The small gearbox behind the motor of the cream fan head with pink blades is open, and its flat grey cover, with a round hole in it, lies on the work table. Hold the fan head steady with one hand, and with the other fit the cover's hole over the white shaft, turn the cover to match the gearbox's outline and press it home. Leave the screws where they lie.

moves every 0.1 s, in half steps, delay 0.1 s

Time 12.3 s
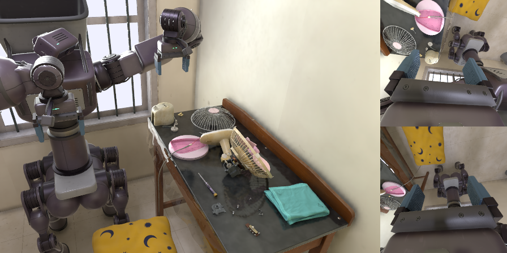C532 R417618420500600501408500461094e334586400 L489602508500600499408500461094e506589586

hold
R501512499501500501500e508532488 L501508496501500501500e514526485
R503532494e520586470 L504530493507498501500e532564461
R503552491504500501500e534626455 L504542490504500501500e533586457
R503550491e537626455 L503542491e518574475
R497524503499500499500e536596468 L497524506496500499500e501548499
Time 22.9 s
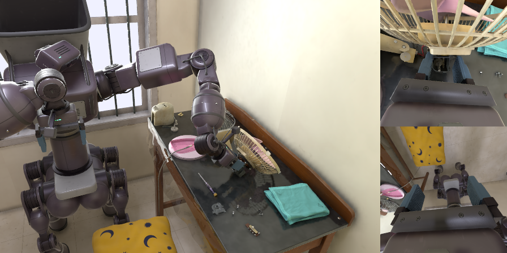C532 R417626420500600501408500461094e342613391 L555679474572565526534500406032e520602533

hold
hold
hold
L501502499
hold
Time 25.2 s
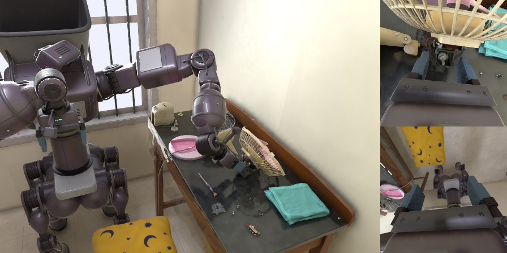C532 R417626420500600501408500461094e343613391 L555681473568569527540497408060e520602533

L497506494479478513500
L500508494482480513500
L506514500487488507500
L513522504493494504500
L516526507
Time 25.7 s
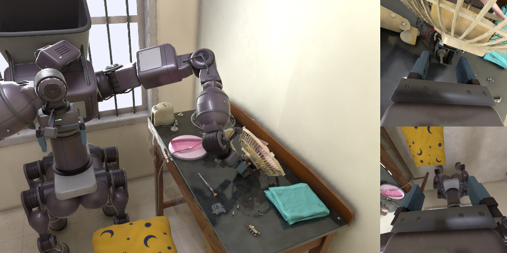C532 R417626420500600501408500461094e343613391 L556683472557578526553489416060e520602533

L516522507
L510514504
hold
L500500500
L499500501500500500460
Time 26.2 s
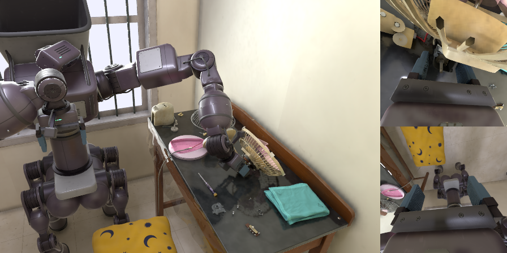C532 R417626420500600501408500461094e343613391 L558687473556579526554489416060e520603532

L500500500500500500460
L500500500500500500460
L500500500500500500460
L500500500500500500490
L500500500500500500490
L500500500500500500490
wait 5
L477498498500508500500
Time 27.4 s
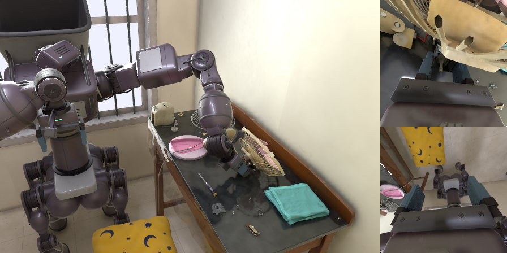C532 R417626420500600501408500461094e343613391 L558687473556579526554489416043e520603532

L453498494500518500500
L435496493500528500500
L432496496500532500500
L439496503500536500500
L445496508501540499500
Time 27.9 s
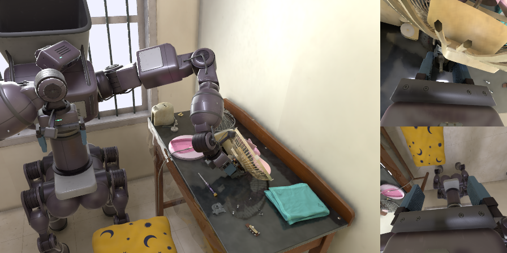C532 R417626420500600501408500461094e343613391 L544687473560579512533489406043e520603539

L449496513501540499500
L449496513501540499500
L454496517501538499500
L457496520501540499500
L462498522499540499500
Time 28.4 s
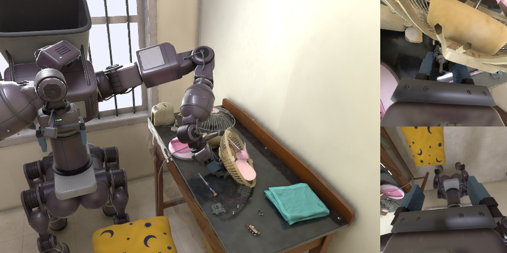C532 R417626420500600501408500461094e343613391 L532687476560579491498490401043e520605552

L464498524499540499500
L467498526500538500500
L467498529501538499500
L474500530501538499500
L477502530500538500500
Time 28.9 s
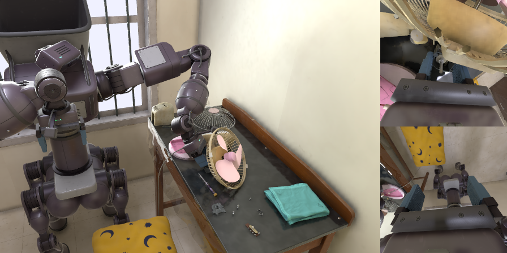C532 R417626420500600501408500461094e343613391 L524687482553579470463489408043e516608570

L484504526500530500500e478516561
L488504519500522500514e481516546
L495504511501510499500e491508521
hold
hold
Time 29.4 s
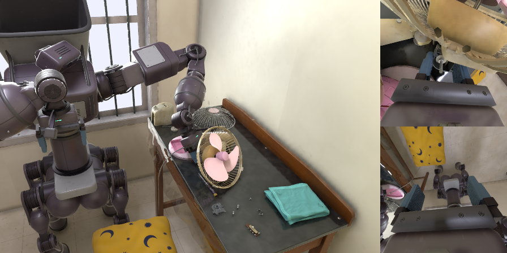C532 R417626420500600501408500461094e343614391 L521687486547579460448489415048e512611580

hold
hold
hold
hold
L492484506
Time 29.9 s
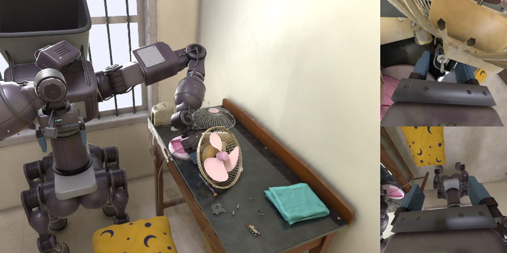C532 R417626420500600501408500461094e343614391 L521687486548579461449489415057e512611579

L485470513500500500463
L485464516
L492466514
L497470511
L497472511e484518532
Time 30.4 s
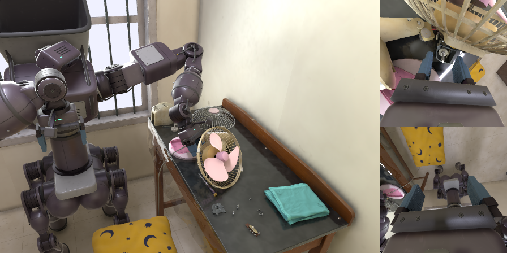C532 R417626420500600501408500461094e343614391 L519679489548579461449489415030e508611587

L499482507e489520523
hold
hold
L501500499500500500480
hold
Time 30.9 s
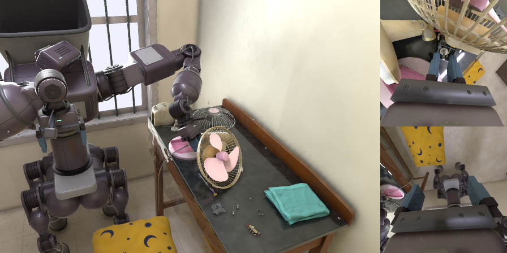C532 R417626420500600501408500461094e343614391 L519677490548579461449489415020e507614589

hold
hold
hold
hold
hold
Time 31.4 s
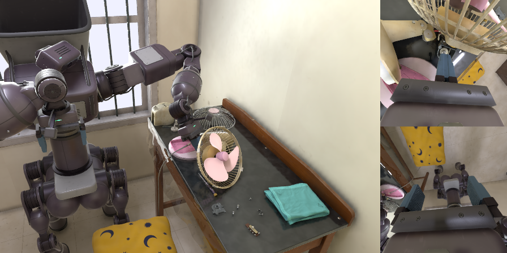C532 R417626420500600501408500461094e343614391 L519677490548579461449489415000e507614590

L501504499
L504508496
L504508496
L503506497
L501504499
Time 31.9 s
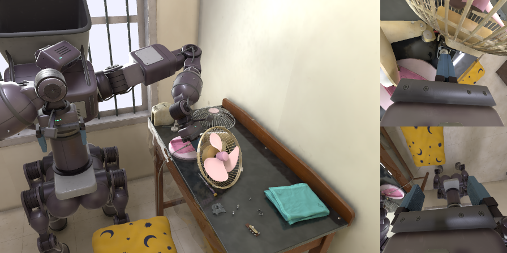C532 R417626420500600501408500461094e343614391 L519678490548579461449489415000e508614588

L504504498
L504506498
L506506497
hold
hold
hold
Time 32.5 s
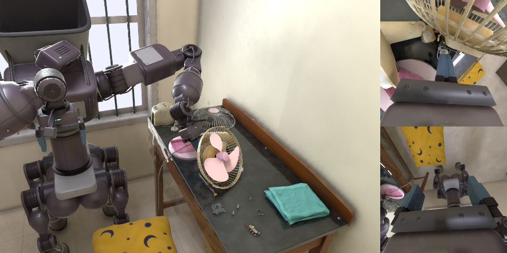C532 R417626420500600501408500461094e343614391 L520679489548579461449489415000e508614588

R509504505506506494460e491494497 L489494500500498503500
R517510511512510487460e482490496 L474484498502496504540
R522514515519516480460e476492496 L455488469500488508540
R523514516522518477500e476510496 L447498433502480513540
R527518518523520475460 L441512408502474518540
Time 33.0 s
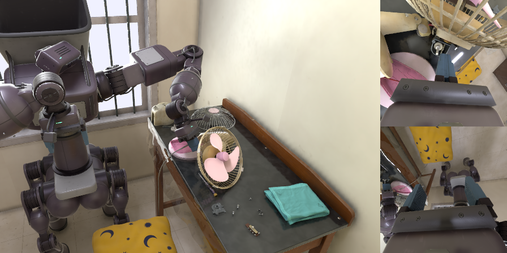C532 R421628423512599511406515471070e339613390 L512677484546582465456487411013e513612578

R529522516523520475470 L442514404502472518540
R527516518522520474500 L442512404501472520533
R526514519522518474500 L451508404501470520500
R527518518523518475500 L466510405502470521500
R529520516523520475500 L481510407502468521500e488468376
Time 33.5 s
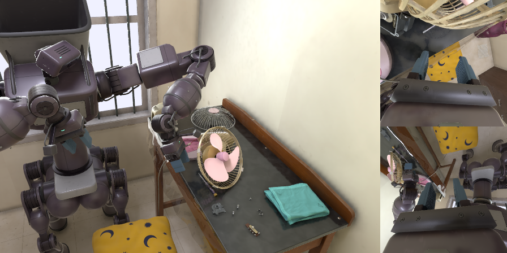C532 R428633428535590527408539492040e336624389 L500680460539590478482484403060e520599537

R529516516523520475500 L495506412501468523500
R529514519525520474500 L505504416501468523500
R527516518523518475500 L515500418501470523500
R526518516523518475500 L521502420502470521500
R527516515523520475500 L529502429502470521500
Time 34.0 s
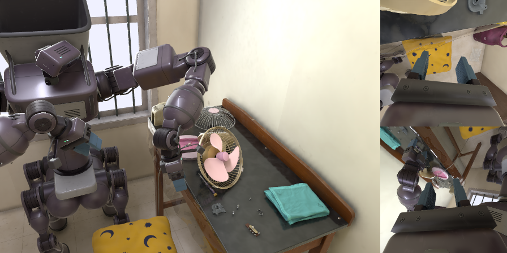C532 R435637432558573535419556517040e333637390 L502681439525596489513485402060e515596515

R527516518523520475500 L537504438501470523500
R527514515522520474500 L547506451501468523500
R527514515522520474500 L559508465502468521500
R527514515523520475500 L570510478502468521500
R527516515523520475500 L579510492502470521500
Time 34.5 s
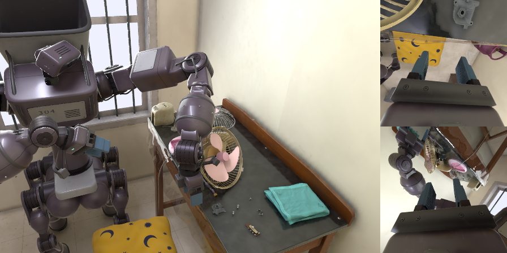C532 R442641436578551536438566542040e331652393 L515683427508600495542492409060e514599506

R526516513523518475500 L585512503501470520500e510530501
R523514514522518477500e501562523 L584512505501472520500
R519510509518514481500 L568512504502476516500
R514506508511510486500 L548506502500484511500
R504504504505506491500 L523504502500492506500
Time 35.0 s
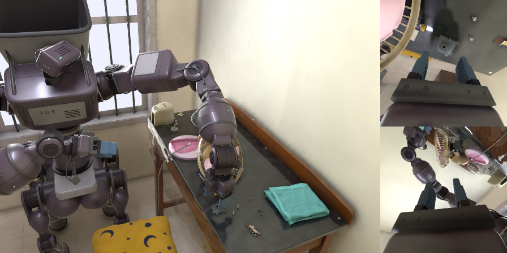C532 R447643439590530531456566561040e332666398 L533685428494600497561501421060e515605505

hold
R500500500 L500502500
hold
hold
R500502500 L501518501499502499500
L502536504499506499500
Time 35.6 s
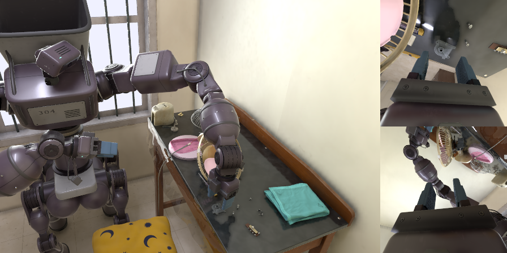C532 R447643439591529531458566562040e332667399 L534685428493600496562502421060e515606505

L503544506501508499500
L503536503e495506485
L500528500e494502483
L499524499
L500516500
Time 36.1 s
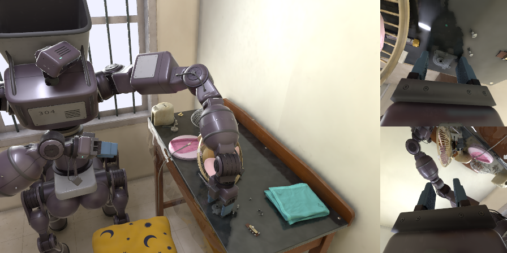C532 R447644439591529531458566562040e332668398 L534695428493600497559501419060e514608501

hold
L500506500500502500500
L499506501500502500460
L499506501500500500460
R501500499 L500504500501500501460
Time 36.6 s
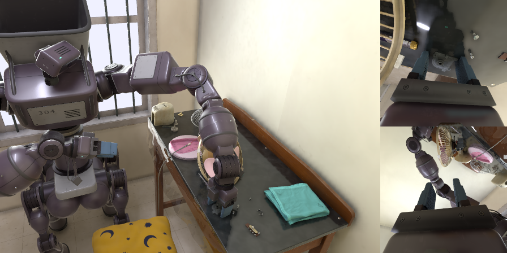C532 R447644439591529531458566562040e332668399 L534695428494600496558500419060e514608501

L499504501501500501460
L499504501501500501460
L499504501501500501490
L499504501501500501490
L499504501501500501490
hold
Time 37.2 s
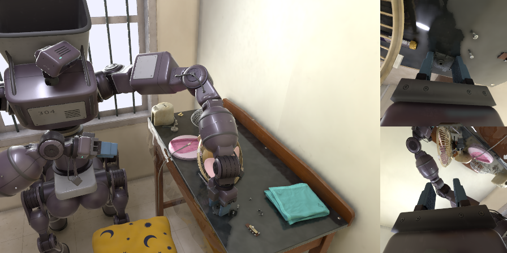C532 R447644439591529531458566562040e332668398 L534695428494600496558500419042e514608501

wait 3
L499480501
L494454503
L477432498498508496500
L450432497498516490500
L426448493498524484500
L412464494498528482500
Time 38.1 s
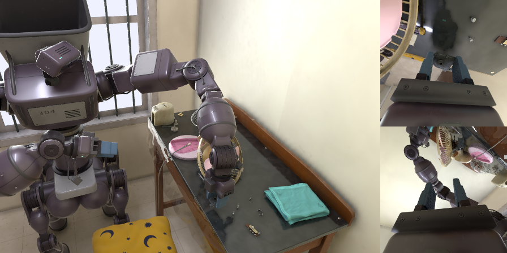C532 R447643439591529531458567562040e332668398 L528683428498600496552497415042e514599506

L409474500498532479500
L415476511498532479500e498478514
L429480526498532479500
L443486542498532479500
L456492558498534479500
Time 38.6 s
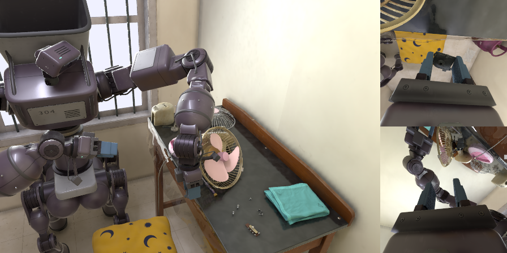C532 R447643439591529531458566562040e332668399 L507677431515599492526488404042e514593512

L464496570498532479500
L474498580498532479500
L478498584499532480500
L488498588499532480500
R503502500 L500496591499532480500
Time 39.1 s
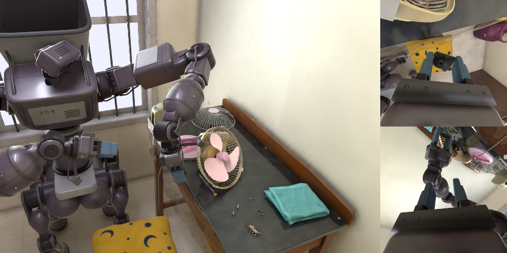C532 R447644439591529531458566562040e332668399 L499676449530594483495484401042e518595530

R520510502 L514494596498532479500
R544520506 L528492598498530479500
R571526512 L542490598499530480500e491582660
R590524519 L552490596499528480500e472580666
R600520526 L555488593500526483500e452570658
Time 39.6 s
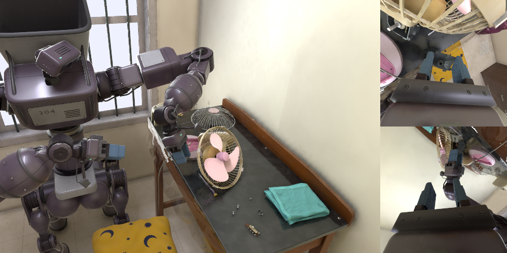C532 R457647441591529531458566562040e343669402 L505673473540587471465485407042e518613567

R600518529 L550490584498524484500
R600516529 L540492565501518487500
R600516529 L528494543501512490500
R601514530 L515496522500506494500
R600518529
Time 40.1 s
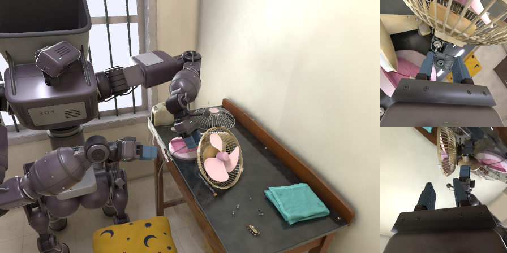C532 R483652448591529531458566562040e365669410 L515671490545582464449490414042e507622591

R593514527
R584514525 L500500500
R567508519
R546506513
R523504505
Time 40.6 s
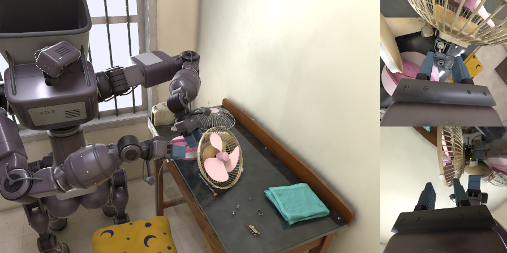C532 R503655454591529531458566562040e381664420 L515671490545582463449490415042e506622592

hold
hold
hold
hold
hold
R517504505500500503497
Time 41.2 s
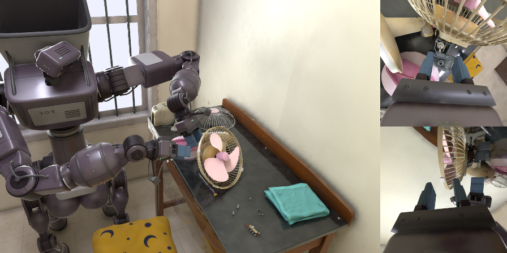C532 R505655455591529530458567562040e382664420 L515671490545582463449490415042e506622592

R534510508
R543512513
R541512512500500500497
R534508510
R527508509500500500497 L500500500
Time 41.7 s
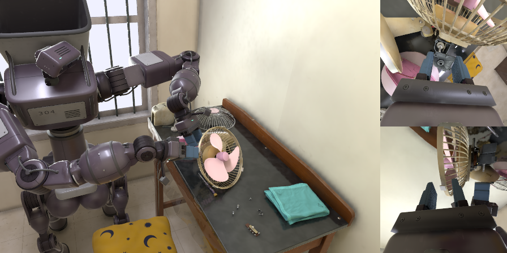C532 R514658457590530531457566562035e389661426 L515671490545582463449490415042e506622592

R514506505
hold
hold
R500500500500500500497
hold
